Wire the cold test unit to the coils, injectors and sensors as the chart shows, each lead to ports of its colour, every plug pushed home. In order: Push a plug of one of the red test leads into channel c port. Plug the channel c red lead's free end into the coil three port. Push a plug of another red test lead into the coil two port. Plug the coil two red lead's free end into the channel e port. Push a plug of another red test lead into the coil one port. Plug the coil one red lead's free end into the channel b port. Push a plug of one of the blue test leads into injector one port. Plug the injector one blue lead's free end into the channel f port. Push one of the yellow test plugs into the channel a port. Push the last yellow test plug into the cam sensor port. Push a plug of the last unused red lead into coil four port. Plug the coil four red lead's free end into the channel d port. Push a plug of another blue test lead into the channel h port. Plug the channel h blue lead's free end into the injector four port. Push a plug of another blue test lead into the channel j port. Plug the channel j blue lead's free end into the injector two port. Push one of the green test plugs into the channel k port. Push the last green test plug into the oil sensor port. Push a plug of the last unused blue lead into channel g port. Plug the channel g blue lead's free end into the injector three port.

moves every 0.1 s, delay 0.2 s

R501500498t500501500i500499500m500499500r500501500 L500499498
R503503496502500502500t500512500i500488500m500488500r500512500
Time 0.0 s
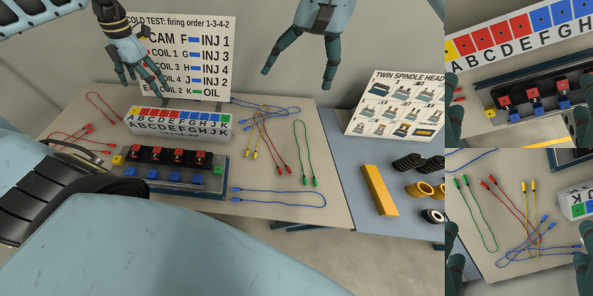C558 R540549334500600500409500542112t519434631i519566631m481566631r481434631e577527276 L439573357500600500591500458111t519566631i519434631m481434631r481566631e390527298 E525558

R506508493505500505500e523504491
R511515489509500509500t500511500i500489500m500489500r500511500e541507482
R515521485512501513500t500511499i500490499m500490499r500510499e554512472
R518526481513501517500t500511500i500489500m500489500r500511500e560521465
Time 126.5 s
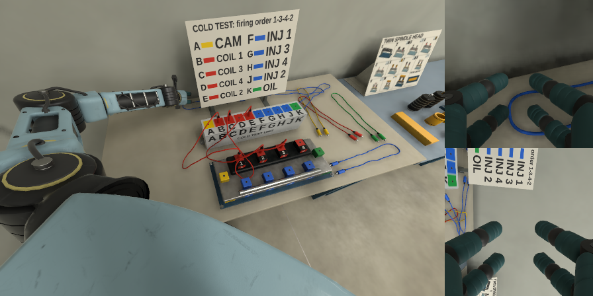C558 R611539310467521592485403517030t519477631i519523631m481523631r481477631e615547187 L448631412500564576600500500015t519515631i519484631m481484631r481515631e402565317 E525558

L504513501t500495500i500505500m500505500r500494500e507514501
L501511500t500495500i500505500m500505500r500494500
L499508499t500495500i500505500m500505500r500494500
L497504498501499500500t500495500i500505500m500505500
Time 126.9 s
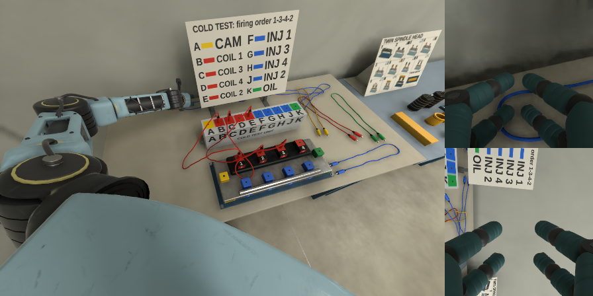C558 R611540310467521592485403517030t519477631i519523631m481523631r481477631e615547187 L450636413500565576600500500002t519509631i519490631m481490631r481507631e404570318 E525558

L495502498i500505500m500505500e499504497
L490500497500498500500t500496499i500506498m500506498r500493497e496504495
L486500496500498500500t500487493i500520489m500520489r500479488e494503494
L480500495500497500500t500477485i500534476m500533476r500466475e491503491
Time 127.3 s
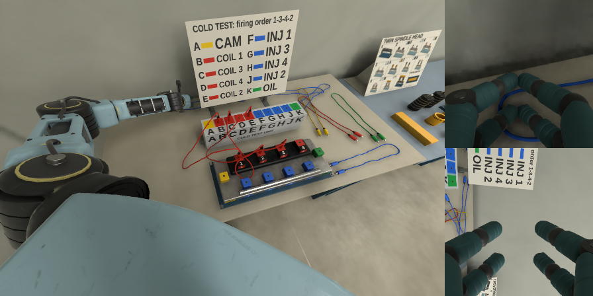C558 R611540310467521592485403517030t519477631i519523631m481523631r481477631e615547187 L448637413499564577600500501000t519506631i519493632m481493631r481505632e404571317 E525558

L475500494500497500500t500472479i500540465m500540465r500459464e489501490
L470500493500496500500t500473480i500540466m500540466r500459464e488500489
L466500492500495500500t500474481m500539467e486499486
L463500491500494500500t500474482
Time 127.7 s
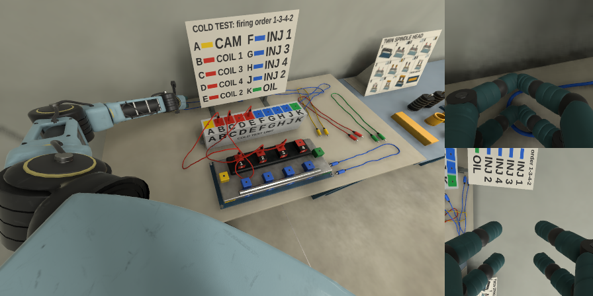C558 R611540310467521592485403517030t519477631i519523631m481523631r481477631e615547187 L441637411497564577600500504000t519503629i519494631m481495630r481504631e400571313 E525558

L461500491500494500500
L461500490500494500500
L461500490500494500500
L460500490500494500500
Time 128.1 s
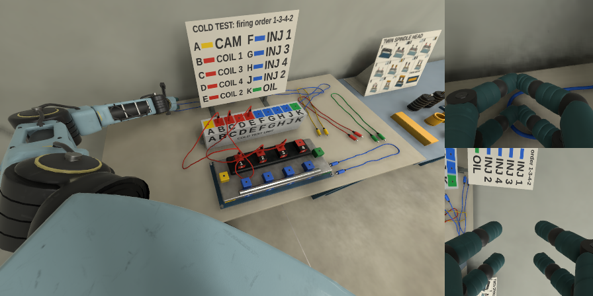C558 R611540310467521592485403517030t519477631i519523631m481523631r481477631e615547187 L429637408492564576599500511000t519503629i519494631m481494630r481504631e395569309 E525558

L460500491500494501500
L460500490500494501500
L461500489500494500500
L462500487500494500500
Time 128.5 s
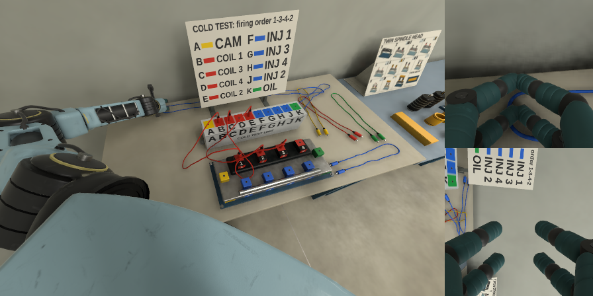C558 R611540311467521592485403517030t519477631i519523631m481523631r481477631e615547187 L416637405487564575598500518000t519503629i519494631m481494630r481504631e391567304 E525558

L463500485500495500500
L466500481500496500500
L468500480500497501500e489504476
L476500484
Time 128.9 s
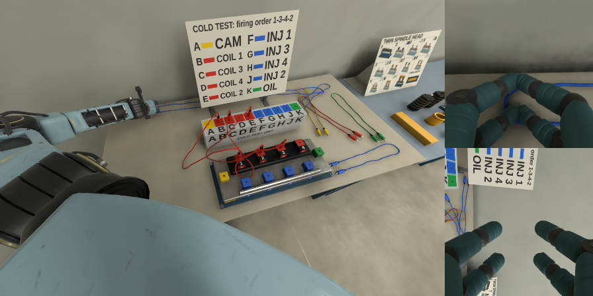C558 R611540311467521592485403517030t519477631i519523631m481523631r481477631e615547187 L404637401483564575597499523000t519503629i519494631m481495630r481504631e386565298 E525558

Lr500458463
L491501495
L495502498500499501500
L496502498
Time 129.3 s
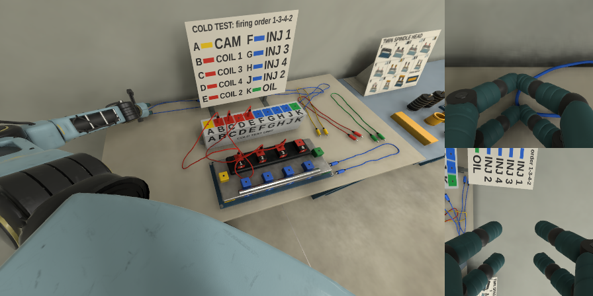C558 R611540311467521592485403517030t519477631i519523631m481523631r481477631e615547187 L399637397482564574597499524000t519503629i519494631m481496630r481505632e384566293 E525558

hold
hold
hold
hold
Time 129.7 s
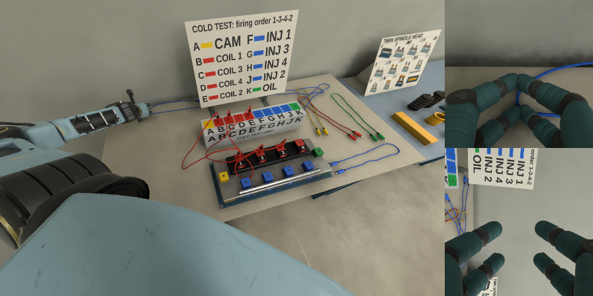C558 R611540311467521592485403517030t519477631i519523631m481523631r481477631e614547187 L398637397481564575597499525000t519503629i519494631m481496630r481505632e384566293 E525558

hold
L500501500
L505499501e502506501
L510493502e502509499
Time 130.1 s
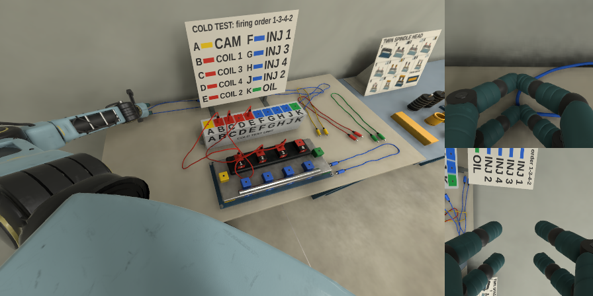C558 R611540311467521592485403517030t519477631i519523631m481523631r481477631e614547187 L399637397481564574597499525000t519503629i519494631m481496630r481505632e384567293 E525558

L514487503e502510498
L516485503500502500500e502507499
L517487503499505500500e501504499
L523487504499510500500e501504500
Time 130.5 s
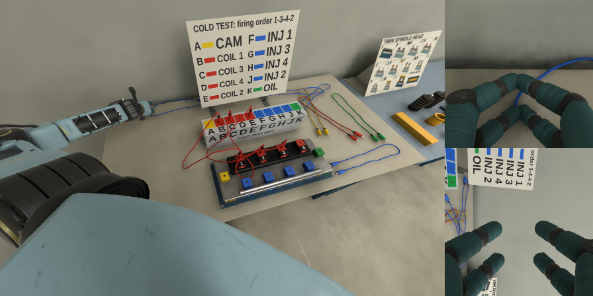C558 R611539311467521592485403517030t519477631i519523631m481523631r481477631e615547187 L403634398481564574597500525000t519503629i519494631m481496630r481505632e385569292 E525558

L530487505498515500500r500459464e502505501
L538489507498518500500e504504506
L543492509499521500500
L547497509499522500500
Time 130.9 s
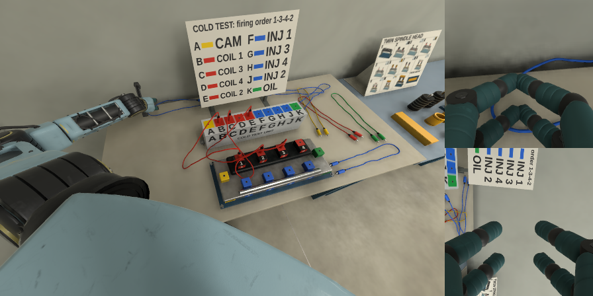C558 R611540311467521592485403517030t519477631i519523631m481523631r481477631e615547187 L412630400492566575599501511000t519503629i519494631m481496630r481505632e386571293 E525558

L548500509500522499500
L548502509500522499500
L548502509501522499500
L546502508502522499500
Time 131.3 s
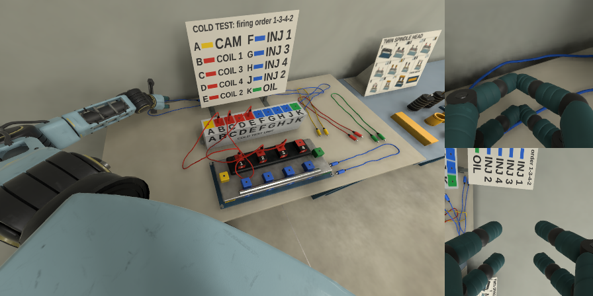C558 R611540311467521592485403517030t519477631i519523631m481523631r481477631e615547187 L429630403510567574599501486000t519503629i519494631m481496630r481505632e389572298 E525558

L543502507502520499500
L534501505502516499500
L525501503502512499500
L514500501
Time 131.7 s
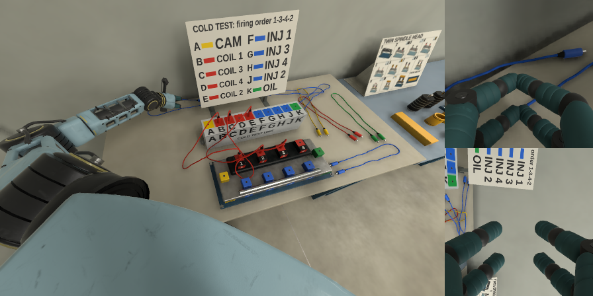C558 R611540311467521592485403517030t519477631i519523631m481523631r481477631e615547187 L444630406527565571593501464000t519503629i519494631m481496630r481505632e393577302 E525558

hold
hold
hold
hold
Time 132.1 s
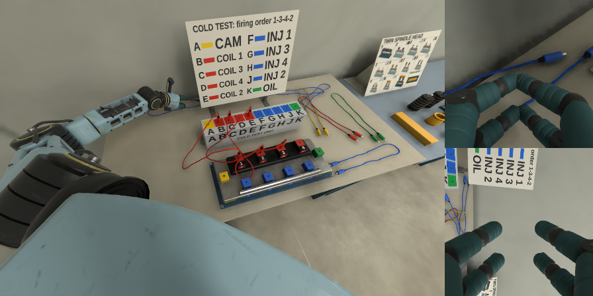C558 R611540310467521592485403517030t519477631i519523631m481523631r481477631e615547187 L447631407532564570591501458000t519503629i519494631m481496630r481505632e394578303 E525558

hold
hold
L499500499
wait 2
L493500498500499500500
L486499498500497500500
L474498496499494500500
L463498495499491500500
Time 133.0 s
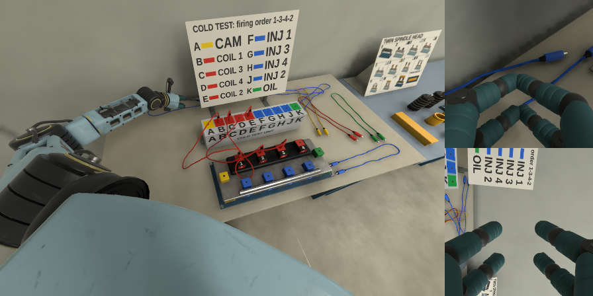C558 R611540310467521592485403517030t519477631i519523631m481523631r481477631e615547187 L445631406531564570591501459000t519503629i519494631m481496630r481505632e393577302 E525558

L451497494500489500500
L444498493500487500500e484465493
L442500492500486500500
L444503492500486500500e490467496
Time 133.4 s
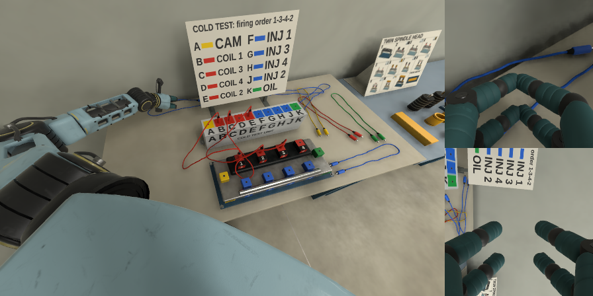C558 R611540311467521592485403517030t519477631i519523631m481523631r481477631e615547187 L428630405521565573596500472000t519503629i519494631m481496630r481505632e388568299 E525558

L451508492500488500500e493487492
L458513492500489500500e495506488
L468515493500491501500e497516487
L477514494500493501500e499517490
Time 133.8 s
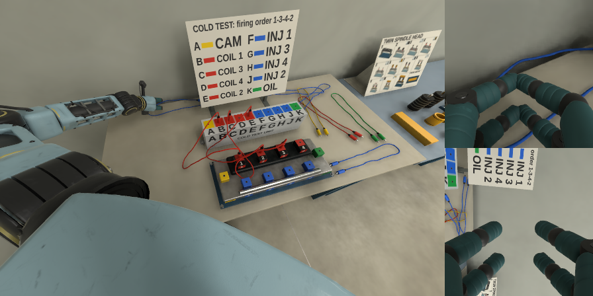C558 R611540311467521592485403517030t519477631i519523631m481523631r481477631e615547187 L413633403512565575599500484000t519503629i519494631m481496630r481505632e385561297 E525558

L488510496e500513493
L494507497501497500500e501510498
L497504497e500504498
L496501497e499499498
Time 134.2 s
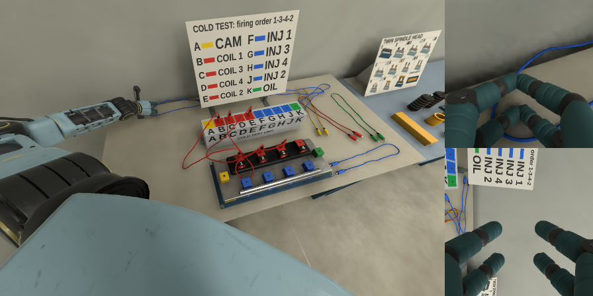C558 R611540311467521592485403517030t519477631i519523631m481523631r481477631e615547187 L407637402507564576600500491000t519503629i519494631m481496630r481505632e385566294 E525558

L492501495500500500500e498497498
L487501494
L483501491
L480501488
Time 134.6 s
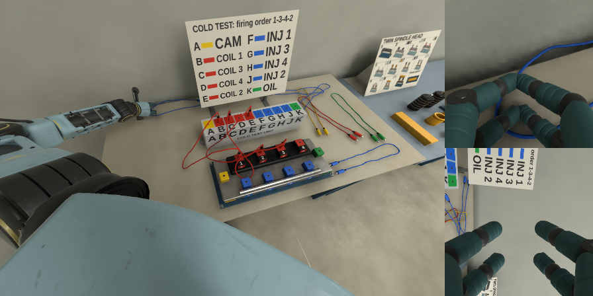C558 R611540311467521592485403517030t519477631i519523631m481523631r481477631e615547187 L405637401507564576600500491000t519503629i519494631m481496630r481505632e384565294 E525558

L478501484
L477501480r500458463
L477501475e492504471
L478501472e493508467
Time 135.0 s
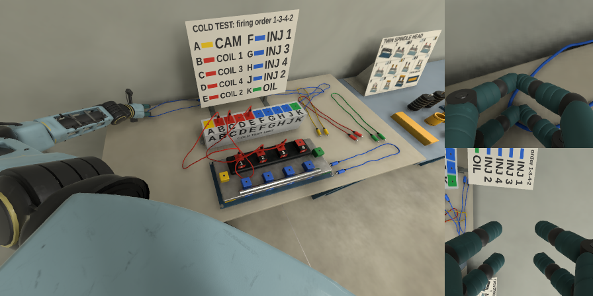C558 R611539311467521592485403517030t519477631i519523631m481523631r481477631e615547187 L399637397507564576600500491000t519503629i519494631m481496630r481505632e382564289 E525558

L481501468e494510464
L484501466500501501500e495507462
L489500463500503501500e496506461
L494500462500505500500e498506459
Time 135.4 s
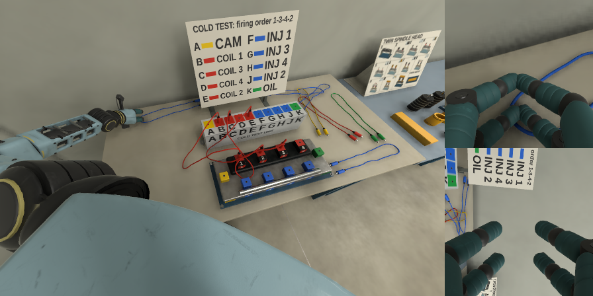C558 R611540311467521592485403517030t519477631i519523631m481523631r481477631e615547187 L392637387507564576600500491000t519503629i519494631m481496630r481505632e380567277 E525558

L498500461499506500500e502511457
L501500461500507500500e505513456
L504500460500509500500e508514457
L506500460500510500500e511515457
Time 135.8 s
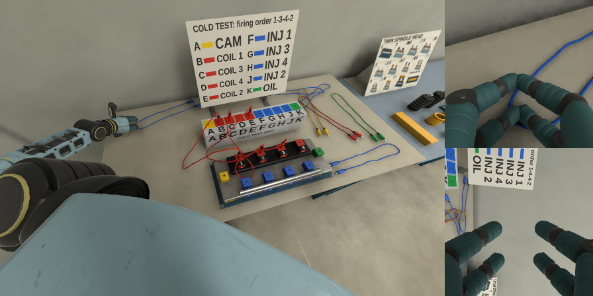C558 R611540311467521592485403517030t519477631i519523631m481523631r481477631e615547187 L391637374511564576599500485000t519503629i519494631m481496630r481505632e380570263 E525558

L508500461500511500500e515518458
L509500461500512500500e520522458
L510500461500513499500e525526460
L510500461500513499500e529528462
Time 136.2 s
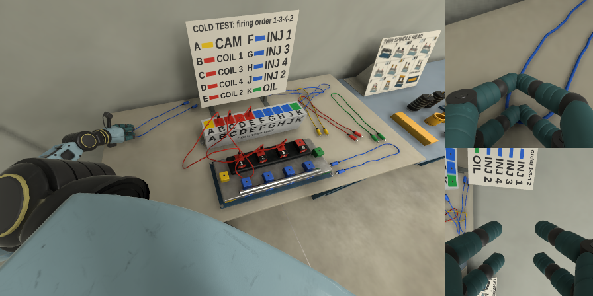C558 R611540311467521592485403517030t519477631i519523631m481523631r481477631e615547187 L393637361519565574597501474000t519503629i519494631m481496630r481505632e385575249 E525558

L510500461500513499500e532528466
L510500461500513499500e534527469
L510500461500513499500e534525473
L510500461500513499500e534523476
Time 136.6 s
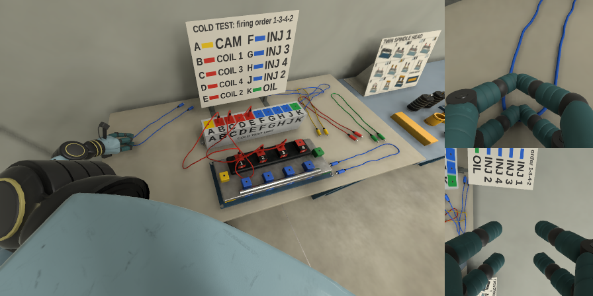C558 R611540311467521592485403517030t519477631i519523631m481523631r481477631e615547187 L396637348530565570592500461000t519503629i519494631m481496630r481505632e395584236 E525558

L510500461500512500500e534520480
L510500461500512500500e534519483
L509500461500512500500e534518486
L509501461500513499500e533517489
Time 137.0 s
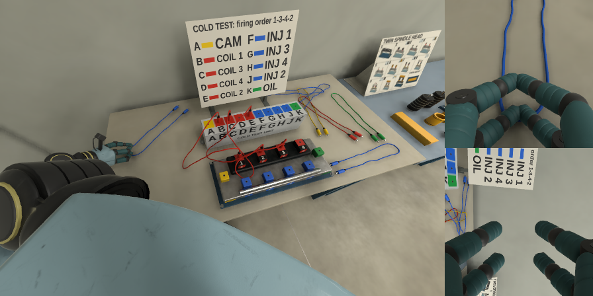C558 R611540311467521592485403517030t519477631i519523631m481523631r481477631e615547187 L399637335539565566586501449000t519503629i519494631m481496630r481505632e406591228 E525558

L509501461500513499500e531515492
L509501462500513499500e526509492
L509500463500512500500e519502489
L509500464500512500500e516500490
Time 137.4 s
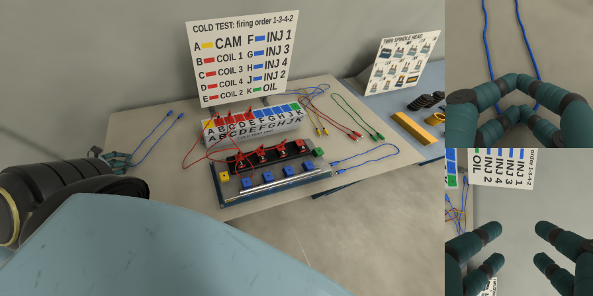C558 R611540311467521592485403517030t519477631i519523631m481523631r481477631e615547187 L403637320549564559577500436000t519503629i519494631m481496630r481505632e417596225 E525558

L508500467499511500500e515501492
L507500471499510499500e513500494
L506500476499509499500
L504500480500507499500
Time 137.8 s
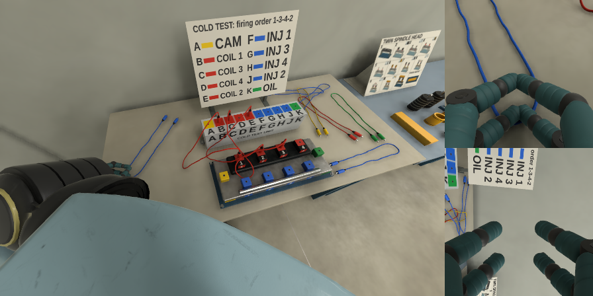C558 R611540311467521592485403517030t519477631i519523631m481523631r481477631e615547188 L405637310554565554570501428000t519503629i519494631m481496630r481505632e423596221 E525558

L503500485500505500500
L502501490500503500500
L501500494500502500500
hold
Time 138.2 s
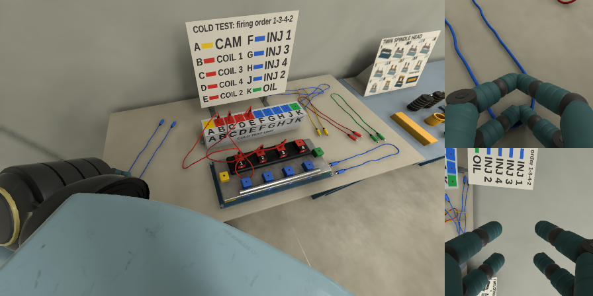C558 R611540311467521592485403517030t519477631i519523631m481523631r481477631e615547188 L406637304558565550565500424000t519503629i519494631m481496630r481505632e424595219 E525558

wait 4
L500501501
hold
hold
L502494506499499500500e502506504
L504488512497497500500t500482488i500531477m500529478r500467475e504510507
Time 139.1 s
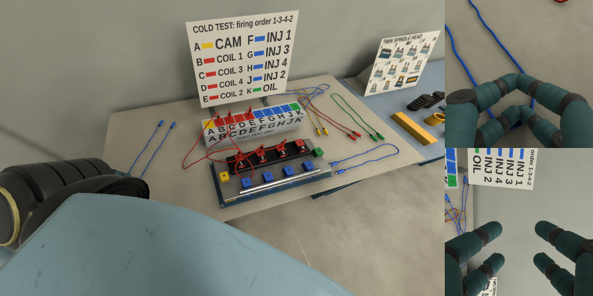C558 R611540311467521592485403517030t519477631i519523631m481523631r481477631e615547188 L407637304558565549564500424000t519503629i519494631m481496630r481505632e424595219 E525558

L508484524494492501500t500502498i500508493m500506494r500492492e502512510
L512484536492488501500t500517502i500487500m500485501r500515499e498512513
L517487549492485502500t500518502i500483501m500482501r500518500
L520490557493483502500t500515502m500484502
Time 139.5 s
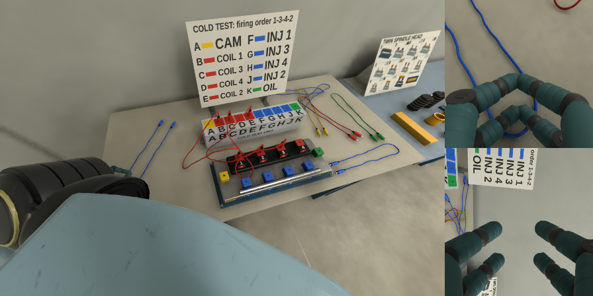C558 R611540311467521592485403517030t519477631i519523631m481523631r481477631e615547188 L408633309555567549568497427000t519506629i519494630m481494630r481505630e425598222 E525558

L522493562496482502500i500490501
L524494564499482501500r500504500e490518531
L525494564503484500500e494518533
L526494563506485500500
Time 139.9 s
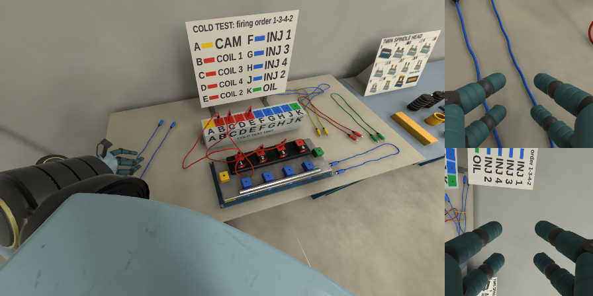C558 R611540311467521592485403517030t519477631i519523631m481523631r481477631e615547187 L416630330542573554582494444029t519523631i519478631m481478631r481522631e421604231 E525558

L526494562510487499500
L527495561514488498500
L527496559517490496500
L526497556520491495500
